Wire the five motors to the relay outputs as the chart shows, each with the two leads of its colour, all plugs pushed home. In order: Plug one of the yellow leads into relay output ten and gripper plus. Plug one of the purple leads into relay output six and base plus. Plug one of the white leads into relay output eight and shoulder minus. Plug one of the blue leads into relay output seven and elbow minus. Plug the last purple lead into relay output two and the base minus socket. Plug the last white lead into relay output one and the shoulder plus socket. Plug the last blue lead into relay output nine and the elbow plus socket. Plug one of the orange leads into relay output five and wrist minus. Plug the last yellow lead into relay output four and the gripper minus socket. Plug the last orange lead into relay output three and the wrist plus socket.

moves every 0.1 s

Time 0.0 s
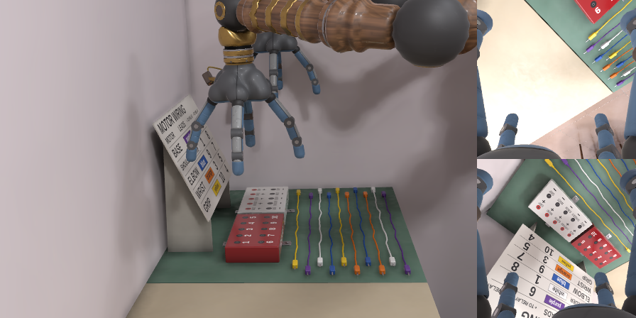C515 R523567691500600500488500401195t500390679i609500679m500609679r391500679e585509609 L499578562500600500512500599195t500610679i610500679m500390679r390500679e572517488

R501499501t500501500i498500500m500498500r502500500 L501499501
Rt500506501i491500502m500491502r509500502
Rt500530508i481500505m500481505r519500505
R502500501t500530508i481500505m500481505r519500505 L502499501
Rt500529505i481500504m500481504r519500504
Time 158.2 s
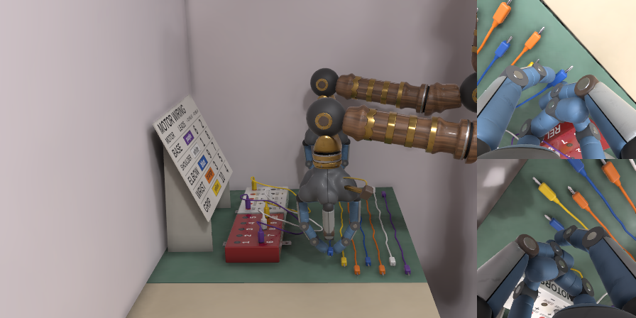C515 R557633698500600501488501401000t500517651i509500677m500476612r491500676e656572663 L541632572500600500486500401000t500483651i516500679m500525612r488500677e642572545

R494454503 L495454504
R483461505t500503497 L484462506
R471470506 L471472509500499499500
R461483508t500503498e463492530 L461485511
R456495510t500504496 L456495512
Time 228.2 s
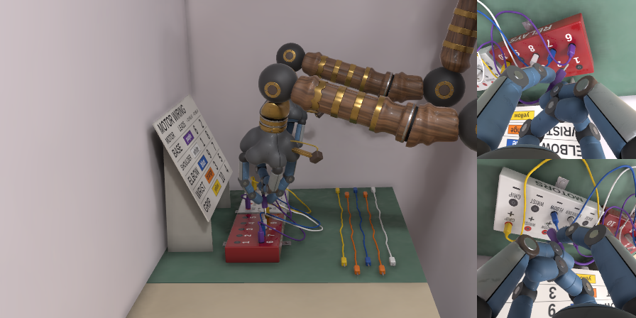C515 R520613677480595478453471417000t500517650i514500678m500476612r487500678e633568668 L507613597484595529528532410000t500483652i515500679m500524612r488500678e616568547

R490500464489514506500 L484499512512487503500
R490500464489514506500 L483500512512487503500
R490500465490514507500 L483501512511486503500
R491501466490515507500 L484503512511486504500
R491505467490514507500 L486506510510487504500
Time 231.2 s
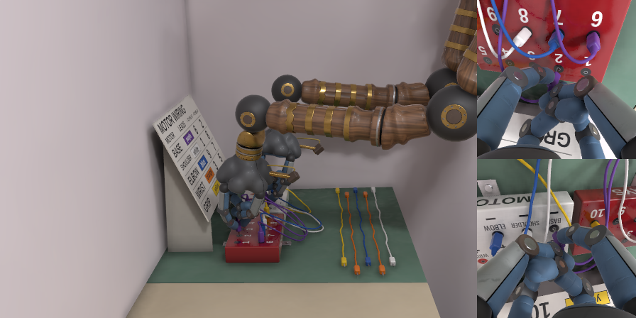C515 R512631654479596484424473441000t500518649i514501678m500476612r487502678e633568662 L493631606483596521559527424000t500482651i516498679m500524612r488499678e603562552

R501504499 L501504500
R503506499 L502506499
R502506500 L502507499
R502507500 L502507499
R503507501 L502507498
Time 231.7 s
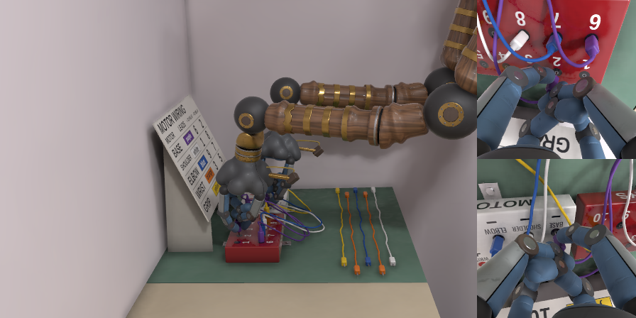C515 R513633654480597485424475441000t500518648i514500678m500476611r487502678e632568662 L493633605484597520560526424000t500481649i515499679m500523611r488500677e601561553

R503505501 L503506498
R503505501 L503506498
R503505500
hold
hold
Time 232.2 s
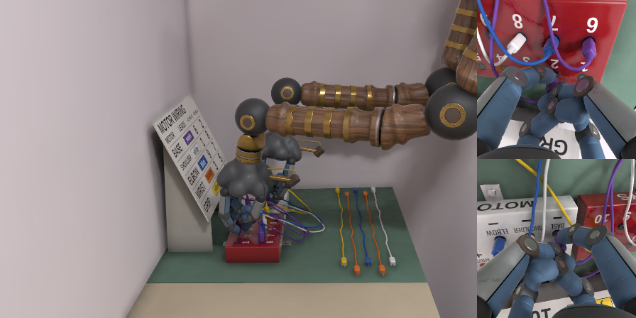C515 R513634655479597485424474441000t500519647i514501678m500476612r487503678e632568662 L493634605484597520560526424000t500481649i515498679m500524611r488499678e602562552

hold
Lt500506508i504500500r496500500
Lt500506509
Lt500505507i505500500r496500500
Lt500507506i502500501r495500501
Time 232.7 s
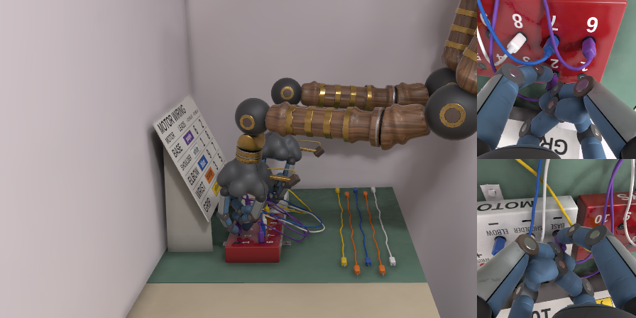C515 R513634655479597485424474441000t500519648i514501678m500476611r487503678e632568662 L493634605484597520560526424000t500483651i520499679m500524612r485499677e602562552

Lt500506503i499500500r495500500
Lt500506504i498500500r495500500
Lt500504504
Lt500502505i500501500r499500501
Lt500502505i501501500r500501501
Lt500502505
Lt500502505
Lt500502505
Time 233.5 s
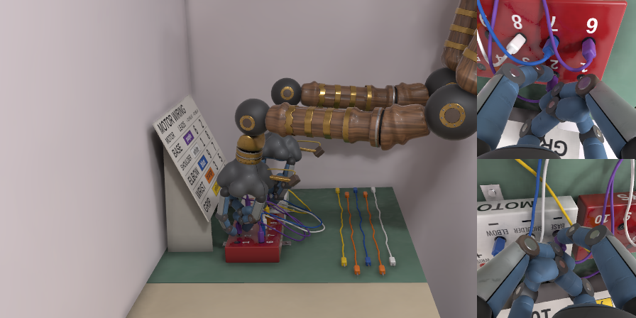C515 R513634655479597485424474441000t500518648i514501678m500476612r487503678e632568662 L493634605484597520560526424000t500484649i519499679m500525612r479500678e602562552

Rt500495506i504500500m500498501r496500500 Lt500503506
Lt500503506
Rt500496506i504500500r496500500 Lt500503507
Rt500496506i505500500m500499501r495500500
Rt500496507i503500501m500499502r495498501 Lt500505509
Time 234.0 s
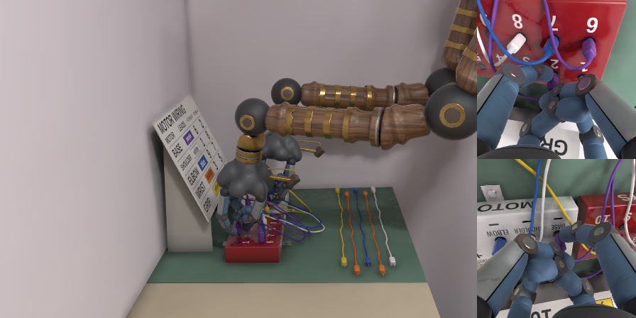C515 R514634655479597485424474441000t500517649i518501678m500475612r484503678e632568662 L493634605484597520560526424000t500483651i519499679m500525612r480500678e602562552

Ri501499501r497497501 Lt500508511
Rt500496507i500499501 Lt500510510
Rt500496508 Lt500508506
Lt500506503
Rt500494509 Lt500506503
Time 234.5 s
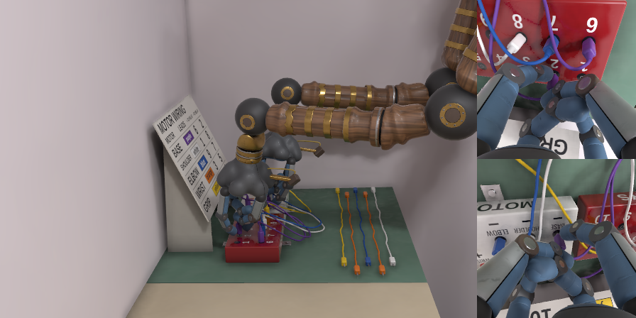C515 R514634655479597485424474441000t500517651i520500679m500476612r480501678e632568662 L493634605484597520560526424000t500486651i519499679m500525612r480500678e602562552

Rt500492508 Lt500504503
Rt500493505 Lt500501504
Rt500494504
Rt500494503 Lt500501505
Rt500494504
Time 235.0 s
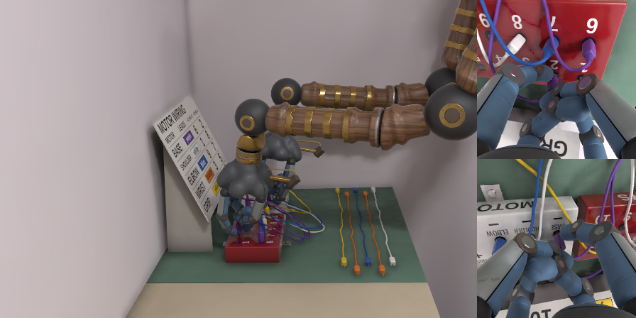C515 R513634655480597485424474441000t500515649i520500679m500475612r480501678e632568662 L493634605484597520560526424000t500484649i519499679m500525613r480500678e602562552

Rt500497507 Lt500503508
R501505500t500498507 L502505500
R501506500t500499507 L502507500t500503508
R501507499t500496510 L501509501t500506511
R501509498t500492513 L501510501t500510514
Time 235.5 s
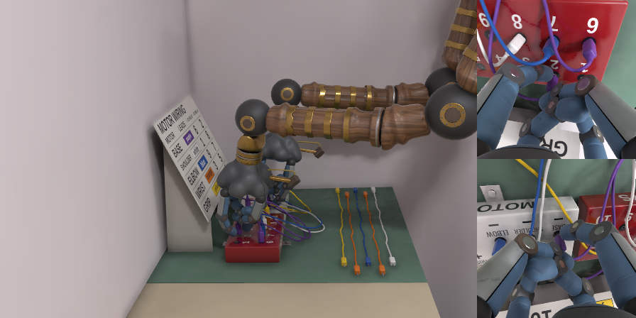C515 R513634655479597485424474441000t500517649i520500679m500476612r480501678e632568662 L493634605483596520560526424000t500483652i519499679m500524612r480500678e601562552

R501510499t500488517 L502511500t500515518
R503510500t500483521 L503510499t500518519
R503510501t500480521 L503511498t500519516
R503510501t500476523 L503512498t500516512
Rt500473524 Lt500513507
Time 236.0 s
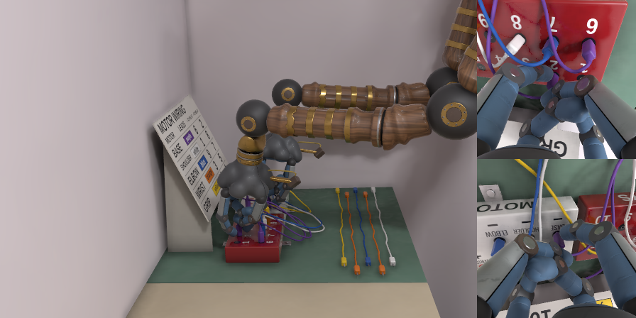C515 R513634655479596485424474441000t500516655i520500679m500476612r480501678e632568662 L493634605483596521559527424000t500486653i519499679m500524612r480500678e602562552

R502511500t500470524 L502511500t500512506
L501509501t500511505
R502510500 L501505501t500510507
R503500500t500470523 L501494500t500507508i501501499
R504488501 L502481500t500503509i502501499
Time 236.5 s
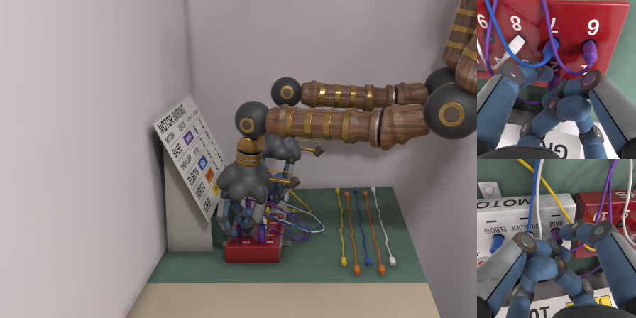C515 R513632654479596485424474441000t500509661i520500679m500475613r480501678e632568662 L493634605484597520560526424000t500491649i519500679m500526613r480500678e601562552

R507480501t500477517 L505472499t500498506i501501500
R511475500t500491508 L509468499t500494502
R515477498t500508496 L512474499t500496501
R513482497t500517490 L513482499t500498502i499499500
R507491498499499500500t500513491 L508491499t500499502
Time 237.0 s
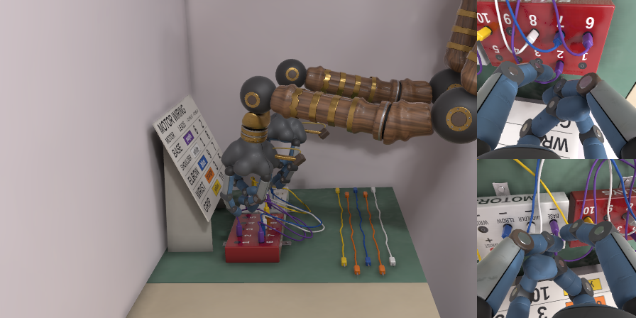C515 R517622655479597485423475441000t500500671i520500679m500475614r480501678e635569662 L497622605484597520560526424000t500488657i520501679m500526613r480500678e606564551

R502498499 Lt500500502
Rt500504497 Lt500500502
Rt500505495 Lt500500502
R502499500501499500500t500504495 L503499500500501500500t500500502
R508498503504494498500 L511498497498507500500
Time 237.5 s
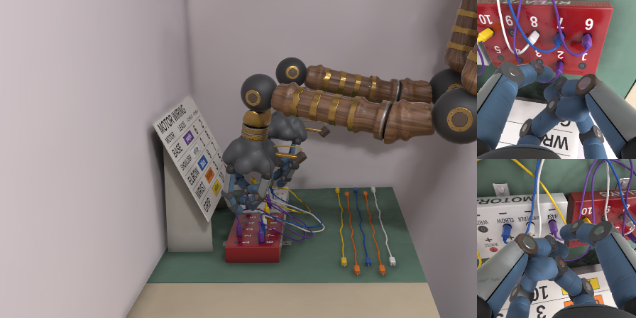C515 R518621654480597484424475440000t500509664i520500679m500476613r480501678e635569662 L497621604484597520559526424000t500490662i519500679m500525613r480500678e606564551

R514497506507489495500t500503496 L518497494496512499500t500497496
R515496507509487494500 L520497493496514499500
R515497507510487495500 L520498492496514499500
R515498508510486495500 L520499492495514498500t500498497
R515497508509486494500 L520497493495515498500t500498498
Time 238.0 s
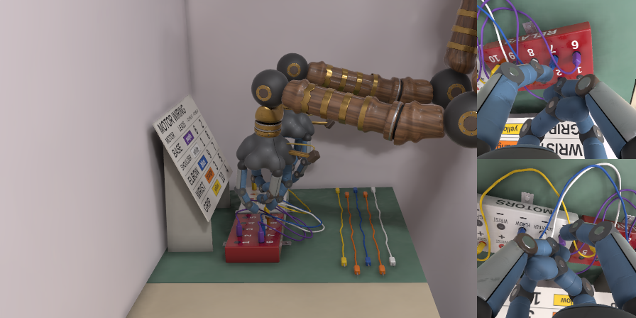C515 R525619658490599496438490422000t500511660i520500679m500475613r480501678e635569662 L507620601490598516540519411000t500489660i519500679m500525613r480500678e610566550

R515497508509487494500t500501500 L521497494495515499500
R515498507510487494500 L521498493495514499500
R516498507510486494500t500500501 L521498493495514498500t500499500
R516497507510486494500t500500501 L520497493495514498500
R515498507509487494500t500500501 L520498493495514499500
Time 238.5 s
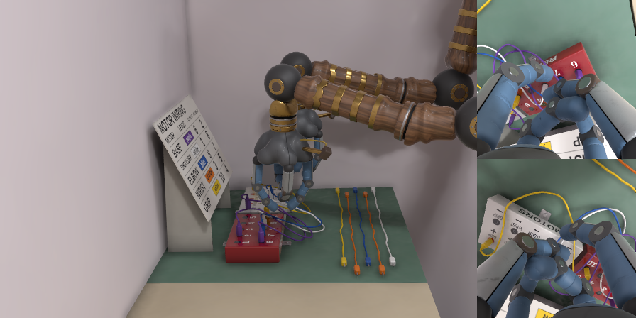C515 R533618663499599512461511409000t500511661i520500679m500475613r480501678e637569661 L519618597496599509514510401000t500488660i519500679m500525613r480500678e616567548

R516499508509487495500t500499502 L521499493496514499500t500500501
R521502511508489496500t500501500 L524500493496512498500
R527504514506492496500t500503496 L527503491496510499500t500500501
R533508518504495497500 L531507489497507499500t500500501
R538512522502497499500t500503496 L536510487
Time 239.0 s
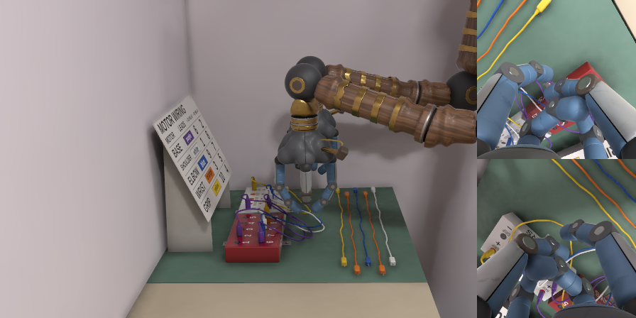C515 R547620672503596527482527405000t500510661i520500679m500476613r480501678e647571661 L534620592499600502490502401000t500491663i519500679m500525613r480500678e627570547

R541513524502499500500t500502497 L538512487499502500500t500497496
R541513523502499499500 L538513487499502500500
R540513523 L537514486499502499500
R539513523502499499500 L537514486
R539514523502498499500t500501500 L537514486499501500500t500498498
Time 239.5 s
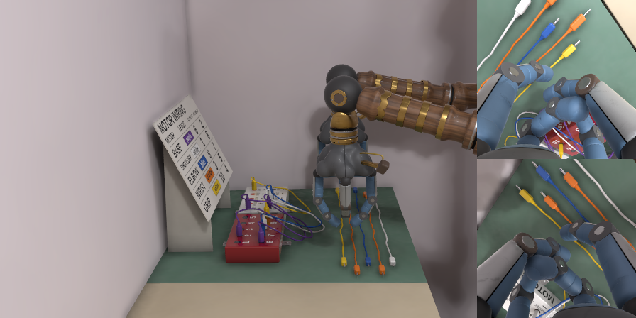C515 R569627686504596529485529406000t500512659i520500679m500475613r480501678e670572659 L555627585500600501487501401000t500489660i519500679m500525613r480500678e650572545

R540514523 L537514486499502500500e542497499
R540513523501498500500t500500501 L538513487499502500500t500499499
R538512522502498500500t500500501 L537512487499502500500t500499500
R531510518502499499500t500500501 L530511489
R522507512t500500501 L521508492t500499500
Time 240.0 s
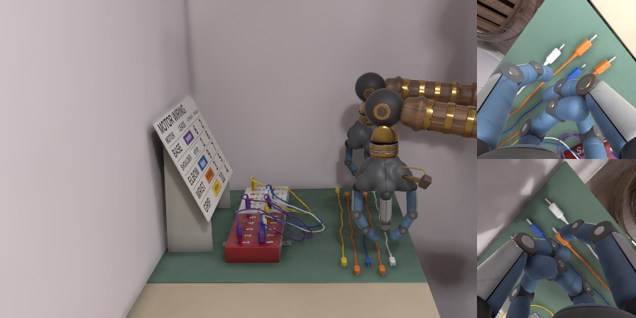C515 R588634698503595531488531406000t500511661i520500679m500475613r480501678e688569657 L573633579500600500484500401000t500489659i519500679m500525613r480500678e672570544

R511504506t500500502 L510504496t500500501
Rt500501500
R501499500t500503497 Lt500500501
Rt500503496 Lt500500501
R502501500t500501498 L501501500t500498498
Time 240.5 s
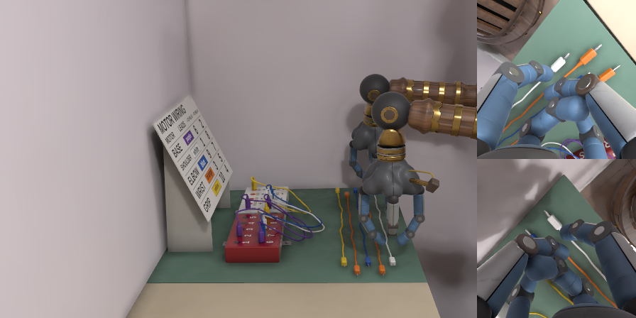C515 R591635700504595531489532406000t500510661i520500679m500476613r480501678e691569657 L577635578500600500484500401000t500491663i519500679m500525613r480500678e675569544

R503511506500499500500t500501498 L502512500500498500500t500498497
R503521512 L501523500500496500500t500499498
R502521509t500502497 L500522500t500498498
R501515503t500502497 L500515500t500498497
R500509500501500501500t500502497 L501509499
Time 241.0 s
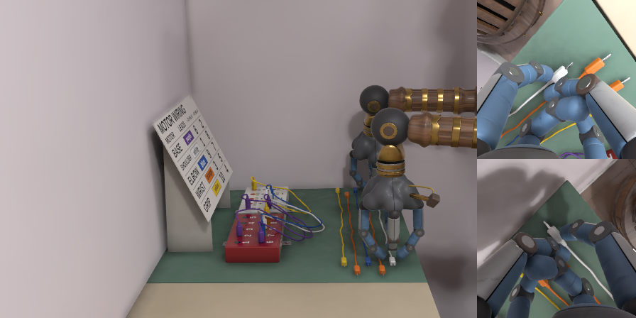C515 R592644704504595531490532406000t500511658i520500679m500475613r480501678e690569657 L577644578501600500487500401000t500490660i519500679m500525613r480500678e674569544

R501504499 L501505499t500498497
R501501499t500501500 Lt500498497
Lt500498498
Rt500500501
Rt500500501 Lt500499500
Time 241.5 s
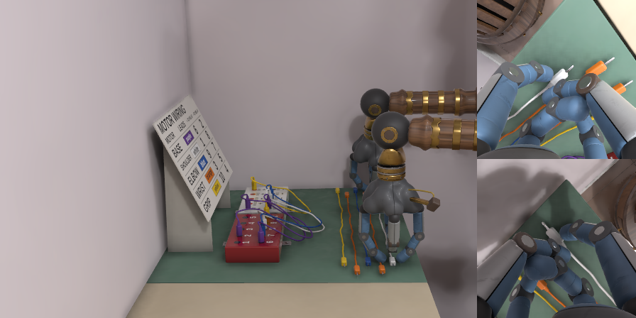C515 R592646704503595532489532406000t500512658i520500679m500475613r480501678e690569657 L577646578500600500487500401000t500488657i519500679m500525613r480500678e675569544

Rt500500502 Lt500492492i495500500r505500500
Rt500501500
Rt500502498 Lt500494494i494500499
Rt500501498 Li492500497r506500498
Rt500501498 Lt500496496i492500496r507500498
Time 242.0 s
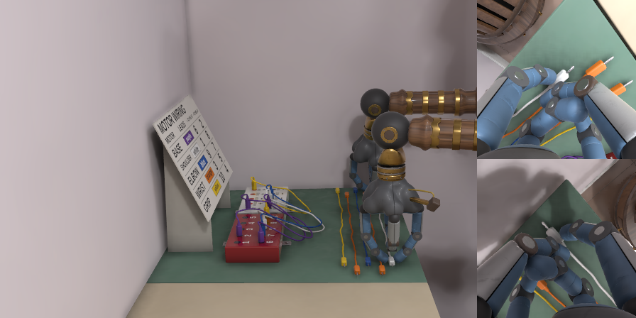C515 R592645704503595532489532406000t500511660i520500679m500475613r480501678e690569657 L577646578500600500487500401000t500484653i513500678m500524612r484500679e675569544

Rt500502498 Lt500496495i491501495
Rt500502497 Lr508500497
Rt500502497 Lr508500496
Lt500496495i492500496
hold
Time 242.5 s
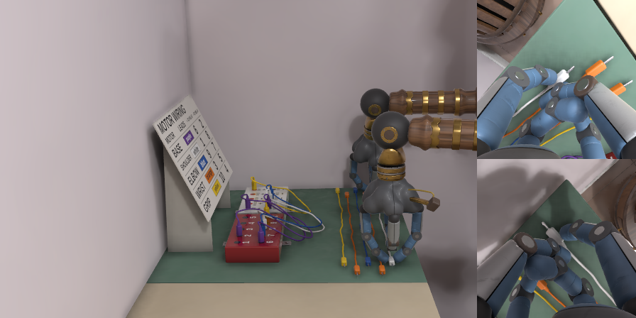C515 R592646704503595532489532406000t500513657i520500679m500475613r480501678e690569657 L577646578500600500487500401000t500483650i512500678m500524612r485500679e675569544

Rt500501500 Lt500496495
hold
Rt500500501
Rt500508492i495500500r505499500
hold
Rt500506494i495500499
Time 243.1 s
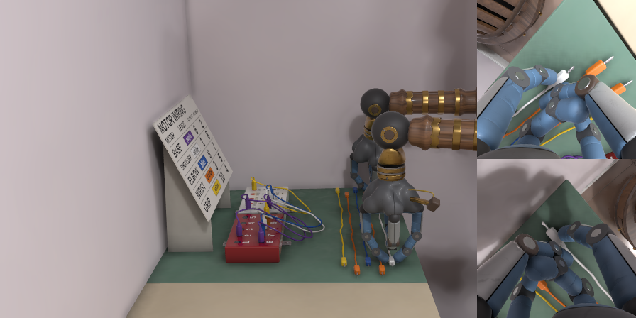C515 R592645704503595532489532406000t500516653i516500679m500476613r484500679e690569657 L577646578500600500487500401000t500483650i512500678m500525612r485500679e675569544

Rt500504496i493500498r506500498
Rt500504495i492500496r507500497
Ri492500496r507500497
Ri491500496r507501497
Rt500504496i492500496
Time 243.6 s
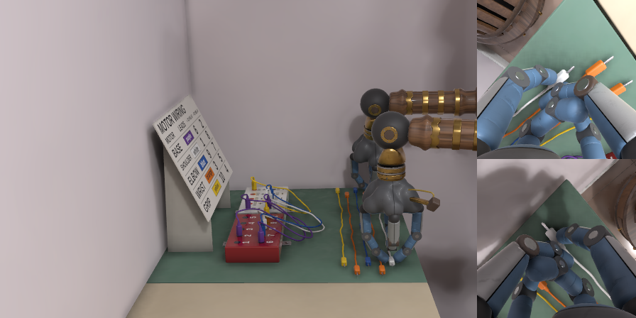C515 R592645704503595532489532406000t500517651i513500678m500477613r486500679e690569657 L577646578500600500487500401000t500483649i512500678m500524612r485500679e675569544

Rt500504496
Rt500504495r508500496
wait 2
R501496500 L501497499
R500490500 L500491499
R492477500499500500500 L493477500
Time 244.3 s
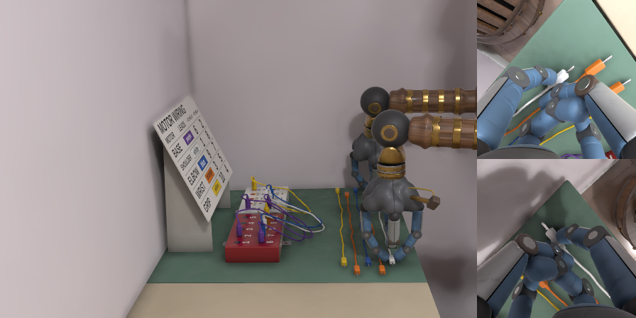C515 R592644704503595532489532406000t500517651i513500678m500476612r486500679e690569657 L577644578500600500487500401000t500483650i512500678m500525612r485500679e675569544

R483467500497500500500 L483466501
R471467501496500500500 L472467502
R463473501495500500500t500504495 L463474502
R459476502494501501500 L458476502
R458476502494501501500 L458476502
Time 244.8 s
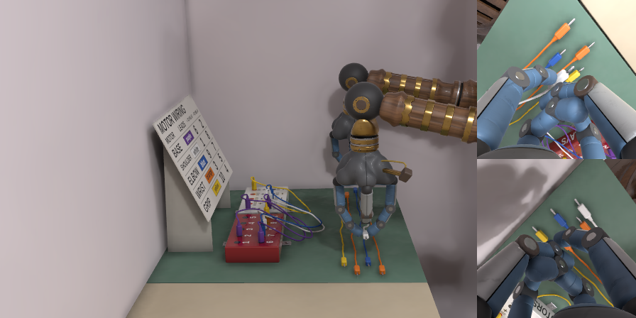C515 R578629704503597525489526404000t500517649i508500676m500476612r491500676e673572660 L562629578500600500487500401000t500483650i512500678m500524612r485500679e657572544

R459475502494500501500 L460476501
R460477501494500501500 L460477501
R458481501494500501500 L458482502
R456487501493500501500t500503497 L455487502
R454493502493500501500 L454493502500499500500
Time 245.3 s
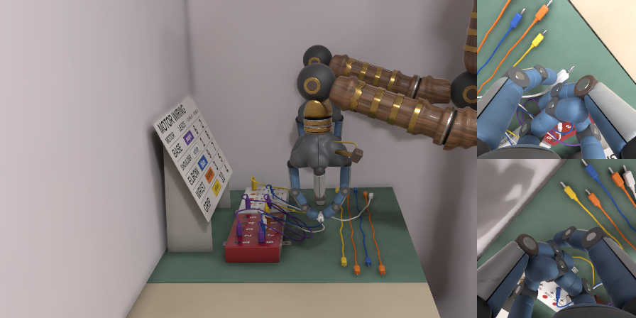C515 R554618704502599514489514402000t500518649i508500676m500476612r491500676e647571665 L538618579500600500487500401000t500482650i512500678m500524612r485500679e631571545

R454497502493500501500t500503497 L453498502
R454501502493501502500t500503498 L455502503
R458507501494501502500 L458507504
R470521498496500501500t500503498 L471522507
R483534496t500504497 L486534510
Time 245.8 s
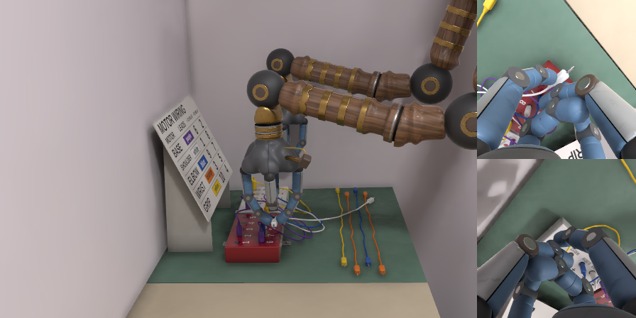C515 R527622704502600501488501401000t500517651i508500676m500476613r491500676e625565671 L512622581502600499488500401000t500483650i512500678m500525612r485500679e609565547

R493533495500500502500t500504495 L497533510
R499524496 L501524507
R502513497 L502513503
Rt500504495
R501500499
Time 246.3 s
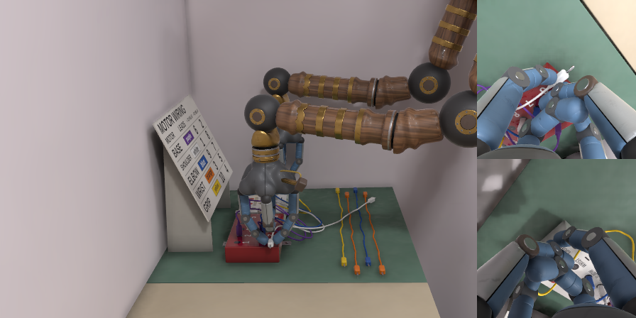C515 R525633702501600500488500401000t500518649i508500676m500476612r491500676e624565670 L511633585501600500488500401000t500483649i512500678m500524612r485500679e608565548

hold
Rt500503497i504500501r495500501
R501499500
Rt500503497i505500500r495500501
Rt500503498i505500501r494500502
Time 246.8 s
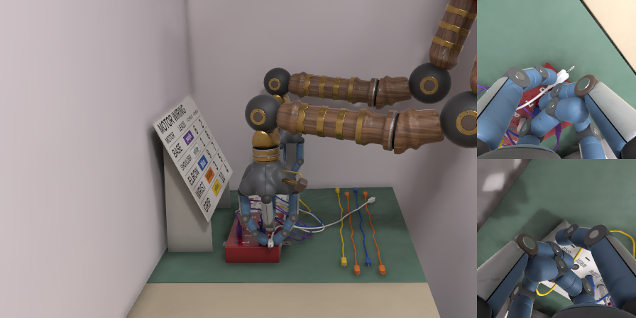C515 R525633703500600500488500401000t500517650i512500676m500476612r486500677e625565670 L511634585500600500488500401000t500482650i512500678m500525612r485500679e608565548

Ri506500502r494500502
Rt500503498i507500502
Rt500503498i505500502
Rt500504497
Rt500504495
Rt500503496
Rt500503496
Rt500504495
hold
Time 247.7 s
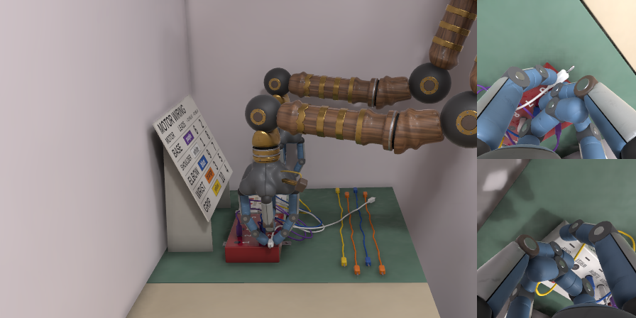C515 R525633703500600500488500401000t500517650i519500679m500476612r481500679e625565670 L511634585500600500488500401000t500482649i512500678m500524612r485500679e608565548

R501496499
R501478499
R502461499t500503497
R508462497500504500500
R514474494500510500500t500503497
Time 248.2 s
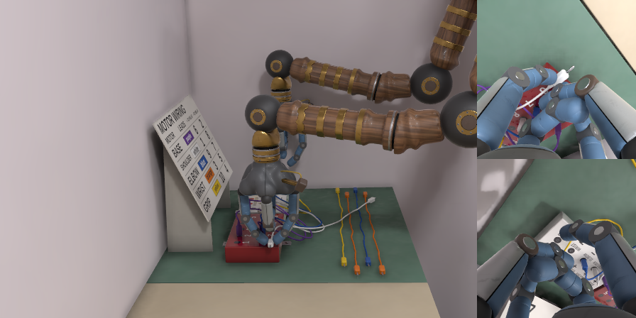C515 R526621702499600501485501401000t500517650i519500679m500476612r481500679e625565670 L511634585500600500488500401000t500483650i512500678m500525611r485500679e608565548

R518486493500514499500t500503498
R521494492499516499500t500503498
R522498491499517500500t500503498
R523500491500517499500t500504497
R523500491500518499500t500504495
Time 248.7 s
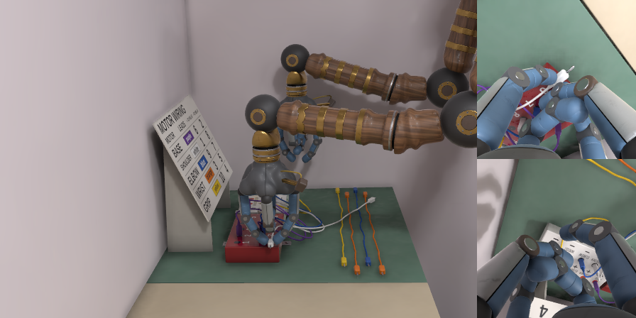C515 R537617698500600501456500410000t500517652i519500679m500476612r481500679e635569667 L511634585500600500488500401000t500483650i512500678m500524612r485500679e608565548

R524502490500517500500t500503496
R531508487500510500500t500503496
R539513485500504499500t500504495
R543515484499502499500
R543517483
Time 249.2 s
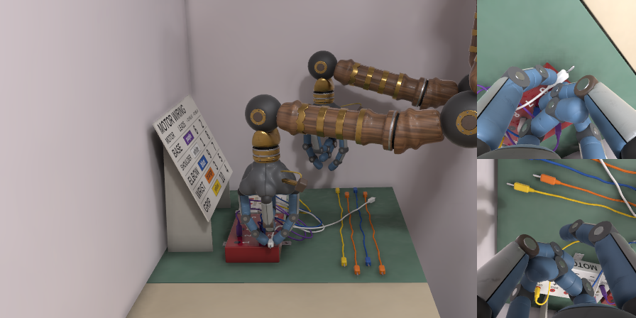C515 R556622691500600500441500419000t500518650i519500679m500476612r481500679e654572664 L511634585500600500488500401000t500482650i512500678m500524612r485500679e608565548

R542518483500501500500
R542517483500502500500t500503497
R542517483
R541517484500501500500t500503497
R533513487t500503498
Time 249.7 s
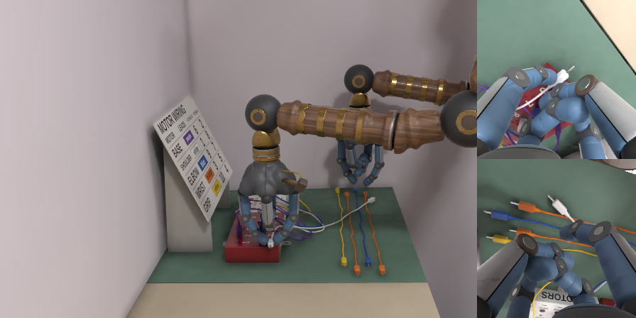C515 R581633682500600501439501421000t500517651i519500679m500475612r481500679e681571660 L511633585500600500488500401000t500483650i512500678m500525612r485500679e608565548

R524509491500501500500t500503498
R512505495t500503499 L501500500
R504502498t500504497
R501500500499500499500t500504495
R501499500t500503496
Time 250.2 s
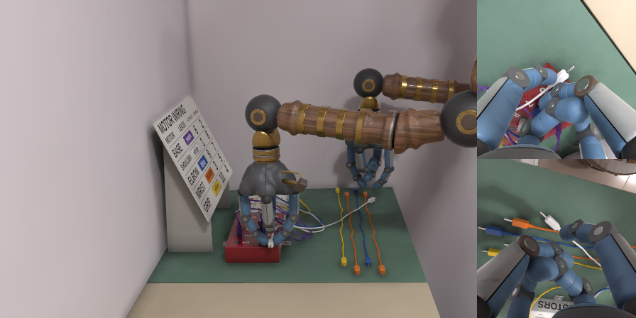C515 R585635681500600500438500422000t500517651i519500679m500476612r481500679e687570659 L511634585500600500488500401000t500482649i512500678m500524612r485500679e608565548

Rt500503496
R501501499t500503495
R501512500t500504495m500498501
R501523502
R500522502
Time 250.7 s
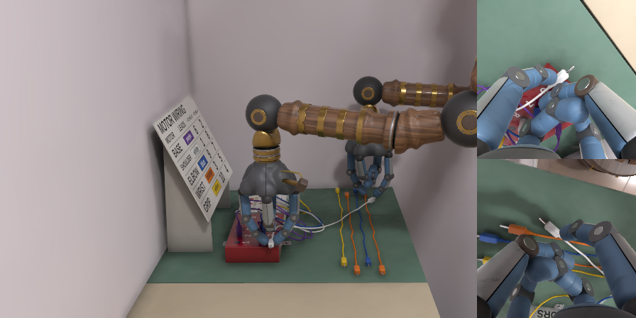C515 R585642681501600500438501422000t500518650i519500679m500476612r481500679e687570659 L511634585500600500488500401000t500482650i512500678m500525611r485500679e608565548

R500515500
R501508499t500503497
R501504499t500503498
R501502500
R501500500t500503498
